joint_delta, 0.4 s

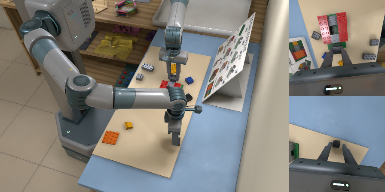R joints 92 33 -106 66 -83 77 18, 749 -294 50, 0 0 -100, 25 -97 0, 46. L joints 89 17 -96 92 89 -84 -8, 611 16 72, 0 1 -100, -99 -12 0, 30. Torso joints 646. Camera 1010 -942 1142, -34 56 -76, 90 43 -8

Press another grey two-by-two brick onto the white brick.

R499498500495501500497500 L489500497496491508496490
